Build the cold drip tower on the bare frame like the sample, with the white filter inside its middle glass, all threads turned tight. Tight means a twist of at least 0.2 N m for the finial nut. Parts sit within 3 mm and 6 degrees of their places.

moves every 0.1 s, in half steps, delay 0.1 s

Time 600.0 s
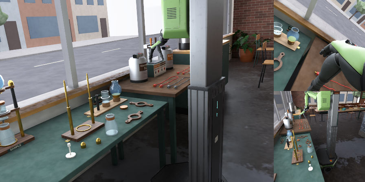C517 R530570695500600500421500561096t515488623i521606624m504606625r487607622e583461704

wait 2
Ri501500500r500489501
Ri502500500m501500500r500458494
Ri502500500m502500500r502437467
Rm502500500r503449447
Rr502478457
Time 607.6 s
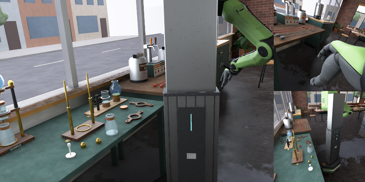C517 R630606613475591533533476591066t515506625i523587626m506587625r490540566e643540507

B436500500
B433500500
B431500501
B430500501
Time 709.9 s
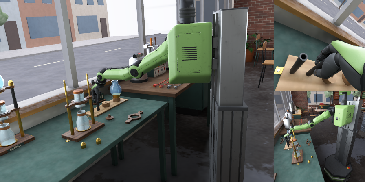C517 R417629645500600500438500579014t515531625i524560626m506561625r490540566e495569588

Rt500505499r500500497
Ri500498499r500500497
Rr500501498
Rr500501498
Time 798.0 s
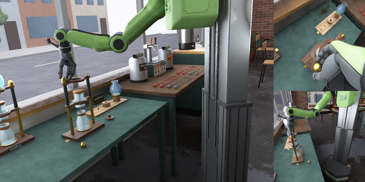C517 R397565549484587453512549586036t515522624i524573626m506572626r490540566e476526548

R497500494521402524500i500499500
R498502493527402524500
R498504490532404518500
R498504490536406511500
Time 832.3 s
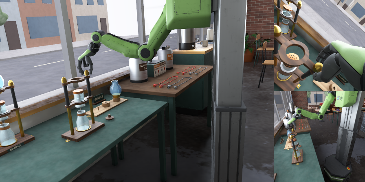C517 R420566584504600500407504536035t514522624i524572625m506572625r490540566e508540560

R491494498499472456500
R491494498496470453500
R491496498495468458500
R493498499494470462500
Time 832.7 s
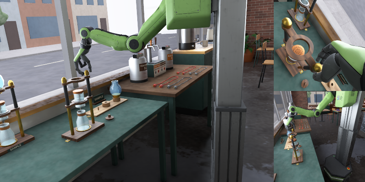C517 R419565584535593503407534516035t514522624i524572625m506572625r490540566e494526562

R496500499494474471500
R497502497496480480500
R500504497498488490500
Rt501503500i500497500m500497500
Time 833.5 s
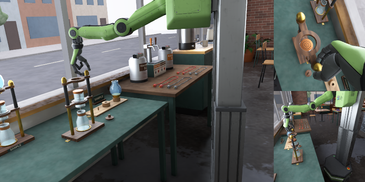C517 R419565583555583509417556494028t515526624i524568625m506569625r490540566e481507564

Rt500503500i500496500
Rt499500500i499500500m500499500
Rt500507498i499497499m500495499r500500499
Rt501513496i499493498m500492498r500500497
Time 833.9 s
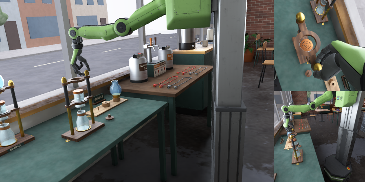C517 R419565583555583509417556495025t515528624i524566625m506568625r490540566e481507564

Rt502517495i499491498m500490497
R500500500500502500500t502518494i499491497m500490496r500500497
R500500503499522501500t502519494m500489496r500500497
R500500506499546501500
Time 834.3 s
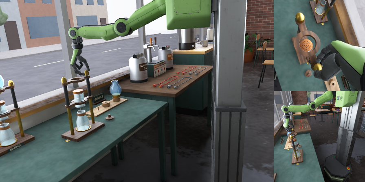C517 R418565583555583507417555497022t515529624i524564625m506567625r490541562e481507564

R503500508497576503500t502520494i498492498m500489496r500500497
R505500512497600503500t503523492i498491497m500487495
R508502512497612503500t504525491i498490497m500486495r500501497
R512502511497612503500t505526490i498489497m500485494r500501497
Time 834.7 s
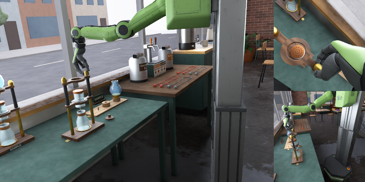C517 R418565584547584473429554546021t514529624i524563624m506567625r490541559e484510566

R513502509499612501500
R513502506497612500500r500501498
R514502502497612500500
R514502499497610500500
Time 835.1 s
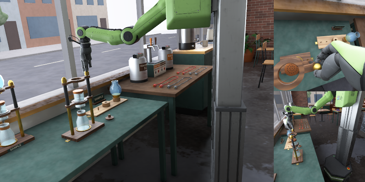C517 R419565585508584447486554583021t515530624i524563625m507568625r490542556e489518567

R512502495497608500500
R511502494497606503500
R511502491499606504500
R508502488497606506500
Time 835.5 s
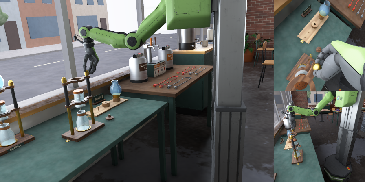C517 R421565585465583457549555568020t516529624i524562625m506567625r490542556e494525566

R506502487497606506500
R505504486496604507500
R501504487497584506500
R498504487497562503500
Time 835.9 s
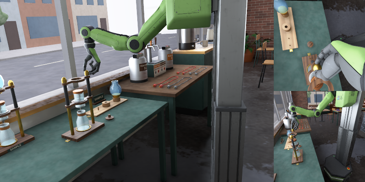C517 R422565584441581494579559515019t515530624i524561625m506566625r490542556e496529562

R497504492497536500500
hold
hold
Rt503522493i498494498m499489496r500501500
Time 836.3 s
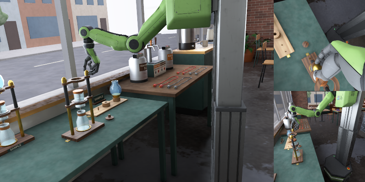C517 R422565584441581506580559496019t515530624i524561625m507566625r490542556e495529560

Rt501508498i499498499m500496499
Rt500499500i500501500m500501500r500499500
Rt500498500i500502500m501502500r500499500
Rt500497500i500503500m500504500
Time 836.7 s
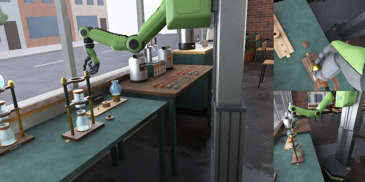C517 R422565584441580506580559496022t515528624i524562625m506566625r490542556e495529560

R497502497t500497500i500504500m500505500
Rt500494500i500508500m500504500r500499504
Ri500509501r500498506
Rt500497500i500506500r500498506
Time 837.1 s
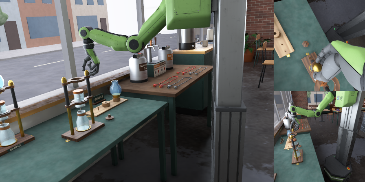C517 R421565584441580506580559496034t515522624i524570625m507572625r490541559e495529560

Ri500502500r500499506
R500498500501498501500i500499500
R500496503501480501500t500501500r500500503
R499494504501456499500
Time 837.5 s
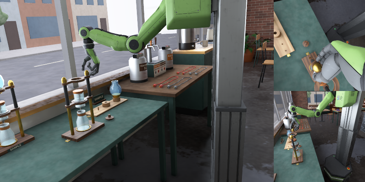C517 R421565583440580505580560498036t515521624i524572625m507572625r490540565e495529560

R498496509503428494500
R495500512503406494500
R492500512503396494500
R490500508501394493500
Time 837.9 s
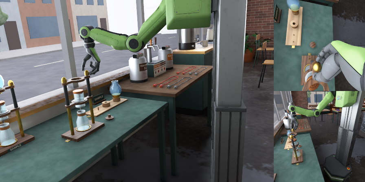C517 R421564584450582473569557544035t515522624i524571625m507572625r490540566e495528563

R489500506501394493500
R488498505500394494500
R489498503500392497500
R489500501501390499500
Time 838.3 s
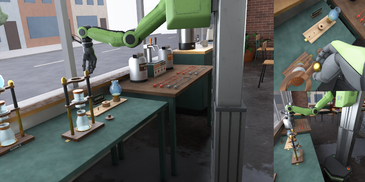C517 R420564585488584447518555582035t515522624i524571625m507572625r490540566e492522566

R490500496503390500500
R490500493503388500500
R490500491501386499500
R491500489503386497500
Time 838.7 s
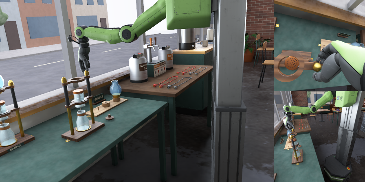C517 R419564584537584461444554563035t515522624i524571625m507572625r490540566e486513567

R492500488503386497500
R495500488503386497500
R499498486503384494500
R502498486503384494500
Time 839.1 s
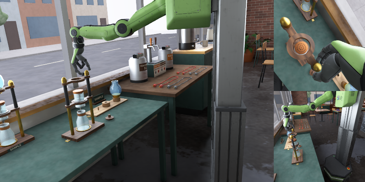C517 R419564584555583499417555509035t515522624i524571625m507572625r490540566e482508565

R504500487503384494500
R506500487501384493500
R509500490500384492500
R512500492498386493500
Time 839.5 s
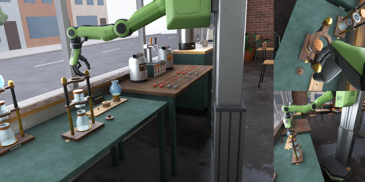C517 R419564582539581544442559443035t515522624i524571625m507572625r490540566e481508561

R512500495498388496500
R514502499500388497500
R516502503500388500500
R514502505500390500500
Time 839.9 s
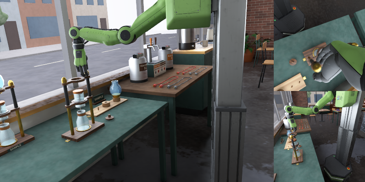C517 R420564582488580558514560421035t515522624i524571625m507572625r490540566e487520557

R512502508501392499500
R511502512503396500500
R508502512503412500500
R503502508501436499500
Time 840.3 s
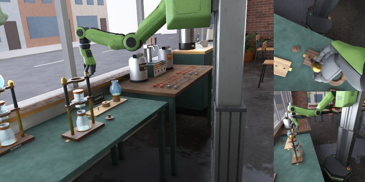C517 R421565583451580536564561453035t515522624i524571625m507572625r490540566e493527557

R502500504501464499500
Rt500503500i500497500m500498500
Rt500504500i500496500m500496500
Ri500496500
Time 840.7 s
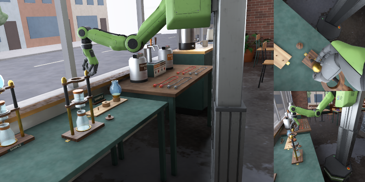C517 R421565583446580528571560465031t515524624i524569625m507570625r490540566e494528558

Rt500504500i500496500m500496500
Ri500496500m500496500
Rt500503500i500496500m500496500
Rt500499500i500495500m500501500
Rt500504499i500498499m500498499
R499502501500502500500t500507498i499498499m500497499r500501499
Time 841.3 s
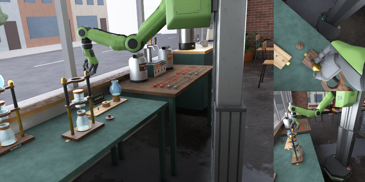C517 R421565583446580528571560464024t515527624i524564626m507567625r490540566e494528558

R496502499500520500500i499497499m500496499r500501498
R496500496499544501500
R493502493499572501500t501506499r500500498
R488502492497594500500
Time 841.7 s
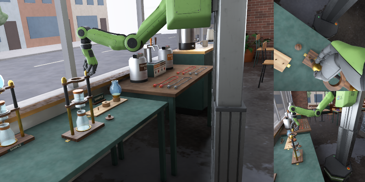C517 R421565583454580539561560448022t514528624i524563625m507567625r490541564e492526557

R485502492497606500500t502506499m499495499
R484502497500610500500
R484502499500610500500
R485502502501612501500
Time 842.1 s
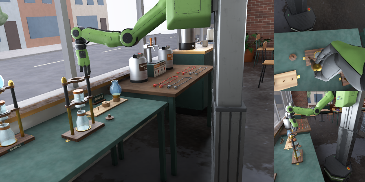C517 R420565582489580559514559421022t514528624i524564625m506567625r490541563e487519557

R488502505502614504500
R488502508502614507500
R491502510502616507500
R494502513499616507500
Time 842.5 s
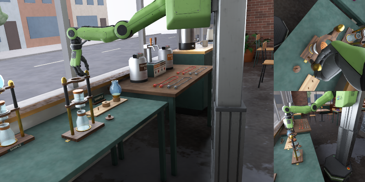C517 R419565582535581548449559438022t514528624i524564625m506567625r490541563e482509560

R498502514499616507500
R501502514497616506500
R504504514497616506500
R506504514497616506500t504505499
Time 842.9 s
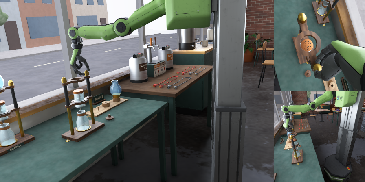C517 R418565583555583498417555510021t513529624i524564625m506567625r490541563e482508565

R511504512497616503500
R512504511497614503500
R515504508499612501500
R516504503497612500500
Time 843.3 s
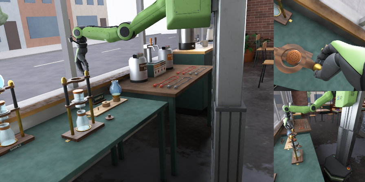C517 R419565585536585460445553564021t515529624i524564625m506566625r490541563e486514567

R516504501497612500500
R515504498497612500500
R515504495499610501500
R514504491499608504500
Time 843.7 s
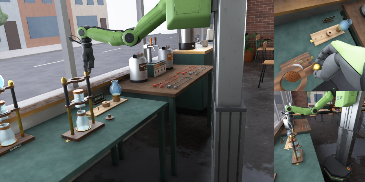C517 R420565585487584447519554582021t515529624i524564625m506566625r490541563e492523566

R512504489499608504500t501505499
R509504487497606506500
R508504485497606506500
R503504484496604504500
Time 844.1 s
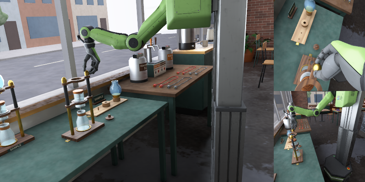C517 R421565585452582469565557550021t516529624i524563625m506566625r490541563e495527564

R501504484496586504500
R498504487497562503500
R497504492499534501500
hold
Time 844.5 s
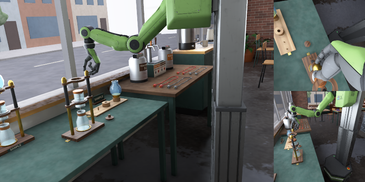C517 R422565584440580503580560501021t516528624i524563625m506566625r490541563e496529560

R496504496500502500500
hold
hold
Rt500505499m500498499
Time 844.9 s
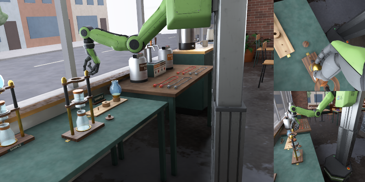C517 R422565584441580507580560496021t516528624i524563625m506566625r490541563e496529560

Rt500502500i500499500m500499500
Rt500499500i500501500m500501500
R497502497t500498500i500502500m500502500
Rt500496500i500504500m500503500
Rt500495500i500504500m500504500
Rt500497500i500504500
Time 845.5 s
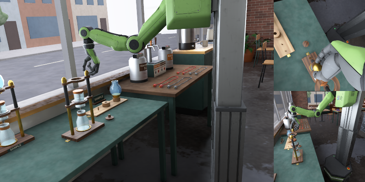C517 R421565584440580506580560496029t516525624i524567625m506570625r490541563e496529560

hold
R500500500500496500500i500503500
R500498503501480499500t500499500r500500502
R499494504501458499500i500502500
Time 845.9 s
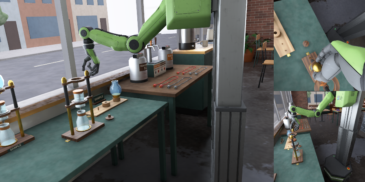C517 R421565584440580503580560501033t516523624i524570625m506571625r490540563e496529560

R498494509503430497500r500500503
R495498512503406494500i500501500
R493500510503396494500
R490500508501394493500
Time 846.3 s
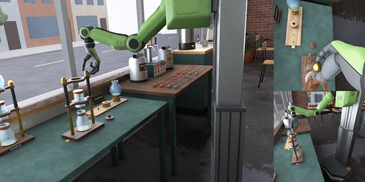C517 R421564584453582469565557551034t515523624i524571625m506571625r490540566e495527564

R489500506501392493500
R488500505500392494500t500499500
R489500503500390497500
R489500501501390499500
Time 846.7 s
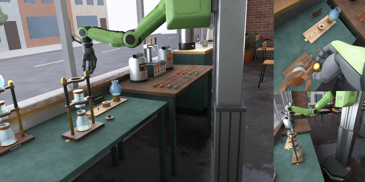C517 R420565585494584446510555583035t515522624i524572625m506571625r490541566e491521567

R489500498503390500500
R490500493503388500500
R490500491503388497500
R491500489503388497500
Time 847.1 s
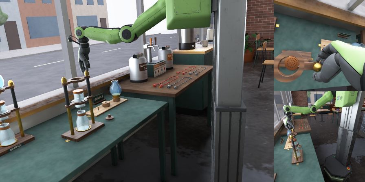C517 R419565584537584461445554563035t515522624i524572625m506571625r490541566e486513567

R494498489503386497500
R496500486503384497500
R499498486503384494500
R502500486503384494500
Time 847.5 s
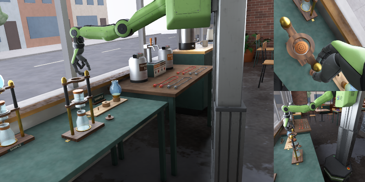C517 R419565583555583499417555509035t515522624i524572625m506571625r490541566e483509565

R504500487503384494500
R506500487501384493500
R509498490500386492500
R512500492498386493500
